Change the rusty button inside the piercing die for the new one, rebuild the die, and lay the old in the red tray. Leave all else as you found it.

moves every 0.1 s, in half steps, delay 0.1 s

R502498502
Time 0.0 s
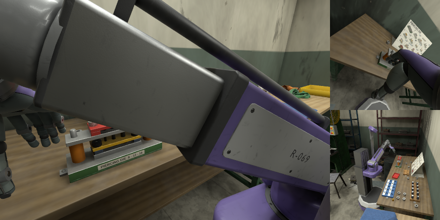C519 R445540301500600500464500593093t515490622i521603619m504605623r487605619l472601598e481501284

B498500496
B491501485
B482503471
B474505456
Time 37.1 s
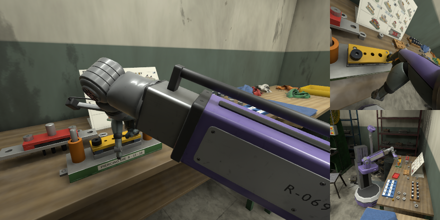C519 R477563351500600500511500599064t515490622i516602619m506536587r492531579l482532570e499521314

R499498555i499501499
R438498543
R419498506
R437500461i505497502
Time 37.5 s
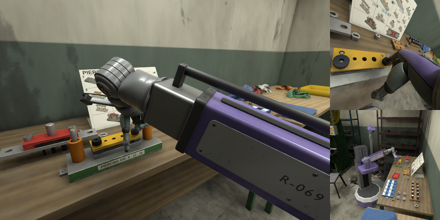C519 R470562359500600500512500599067t515490622i514608616m506536587r492531579l482532570e492520321

R500500441i502494503
R564498456i500498501
R584498497
R559498541i499502499
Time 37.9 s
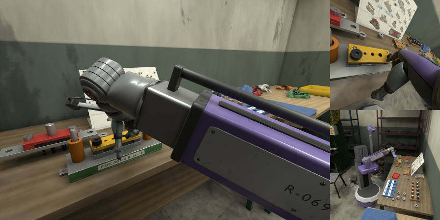C519 R477563351500600500511500599064t515490622i516602619m506536587r492531579l482532570e499521314

R499498555
R438500543
R420498504
R439500459i504495502
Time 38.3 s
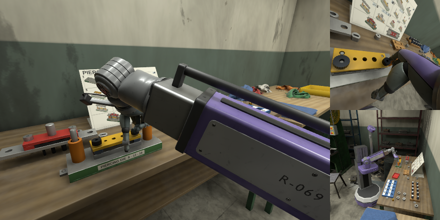C519 R470562359500600500512500599067t515490622i515608617m506536587r492531579l482532570e492520321

R500500441i502494502
R564498456i500499501
R584498497
R559498541
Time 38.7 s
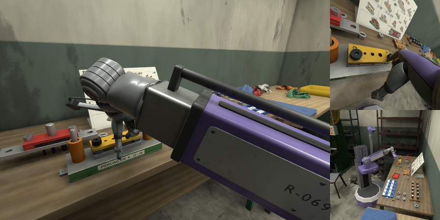C519 R477563351500600500511500599064t515490622i516603619m506536587r492531579l482532570e500521314

R499498555
R436500542
R418498504
R437500459i505496502
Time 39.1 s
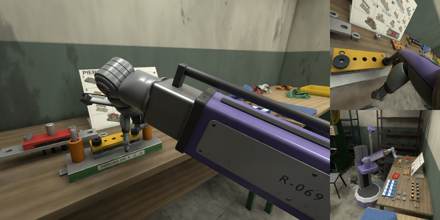C519 R470562359500600500512500599067t515490622i514608617m506536587r492531579l482532570e492520321

R502500441i502494502
R566498458i500499500
R584498499
R557498540
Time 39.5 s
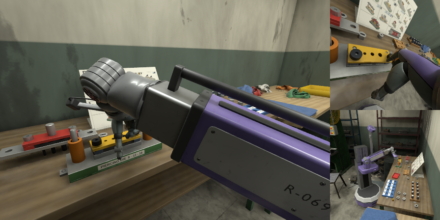C519 R477563351500600500511500599064t515490622i516602619m506536587r492531579l482532570e499521314

R522498551
R505500536
hold
R502498500
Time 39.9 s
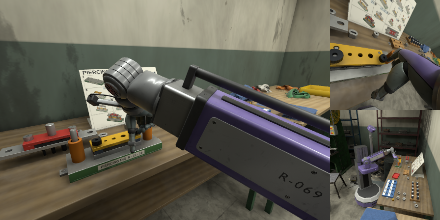C519 R479563358500600500511500599064t515490622i515603618m506536587r492531579l482532570e501520319

hold
R502494498
R502482500
R502466500
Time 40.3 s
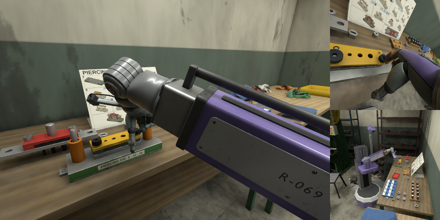C519 R480561358500600500511500599064t515490622i515603618m506536587r492531579l482532570e501519319

R502458500
R502462498
R502476500
R502490500
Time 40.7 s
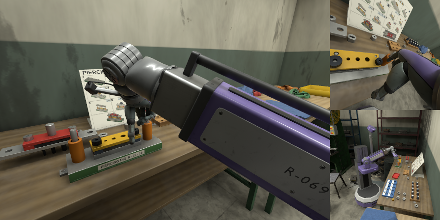C519 R480555358500600500511500599064t515490622i515603618m506536587r492531579l482532570e501514319

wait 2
Ri501500500
Ri503500501m499506511
Ri505501501m498523528
Ri506500501m499552534
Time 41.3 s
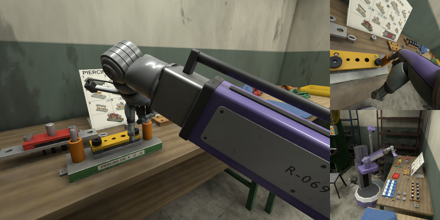C519 R480555358500600500511500599066t515490622i518603619m505539594r492531579l482532570e501514320

Ri505500500m501552524
Rm502544508
Rm502524500
hold
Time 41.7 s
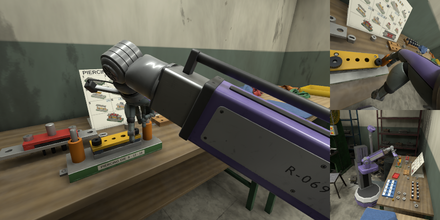C519 R480555358500600500511500599093t515490622i523604619m506598624r492531579l482532570e501514320

hold
R492498498500496500500t500504500i500497501m500496500
R482498496500492500500t500507500i500494502m500492500
R476498495500490500500t500510500i500491503m500490500
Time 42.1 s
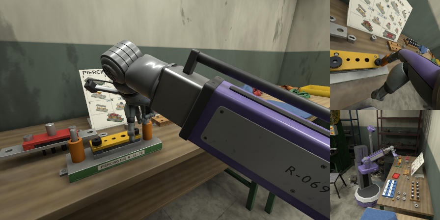C519 R479554358500600500510500600093t515492622i523602620m507603623r492531579l482532570e500514319

R476500495500490502500t500511500i500490503m500489500
R475500495500488502500t500511500i500490502m500489500
R473498494500488500500t500511500i500490501m500489500
R469498494500486500500t500510500i500489501m500489500
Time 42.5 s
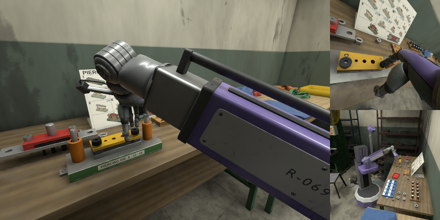C519 R473555357500600500502500600068t515506622i523589623m506589623r492531579l482532570e497514319

R465498493500484500500t500507500i500489500m500489500
R463498492500484502500t500505500i500496500m500495500
R461498492500484502500t500505500i500499500m500496500
R463498492500484502500t500505500i500497500
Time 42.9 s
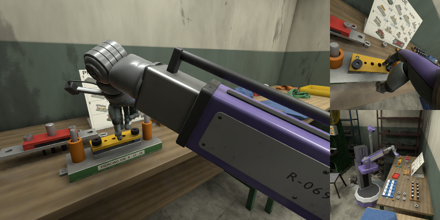C519 R466554356500600500492500600049t515515622i523579623m506578623r492531579l482532570e493513318

R463498492500482500500t501509498i500492499m500491498r500500498l500500499
R463498492500482500500t500497500i500502500m500499500r500500499l500500501
R463500492500484500500t500498500i500501500
R467502493502486502500t499498500i500501500
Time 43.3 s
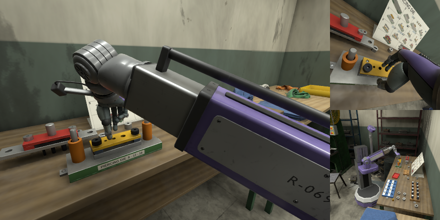C519 R458555354501600500481500598041t515519622i523577623m506573623r492531578l482532570e488513318

R471504494500488502500t500501500m500502500
R475506493500488502500
R475508495500488500500
R480510496500490500500
